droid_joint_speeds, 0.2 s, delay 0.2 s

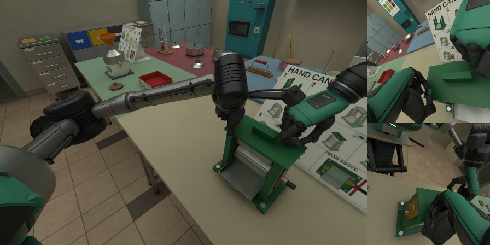R joints 84 31 -65 77 111 -96 -73, 496 -80 993, -1 0 -100, -52 86 1, 4, tips 18 33 106, 18 61 108, 6 44 73, -10 40 66, -22 39 59. L joints 80 39 -68 118 46 -98 74, 494 77 993, 0 0 -100, -100 -10 0, 5, tips 17 -33 106, 18 -61 108, 6 -43 74, -10 -40 66, -21 -39 59. Torso joints 244. Base. Head 26 33. Camera 135 39 1306, 68 36 -64, 43 -90 -5

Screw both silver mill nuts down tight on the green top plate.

[-0.05, 0.12, 0.03, 0.17, -0.04, 0.19, 0.29, 1.00, 0.000, 0.010, -0.005, 0.000, -0.011, -0.005, 0.000, 0.000, -0.011, 0.000, 0.000, -0.013, 0.000, 0.005, -0.008, -0.02, 0.10, 0.04, 0.02, 0.09, 0.22, -0.30, 1.00, 0.002, -0.007, -0.002, 0.002, 0.007, -0.001, 0.000, 0.000, -0.012, 0.000, 0.000, -0.012, 0.000, -0.005, -0.006, 0.000, 0.000, 0.000, 0.00, 0.00, 0.00]
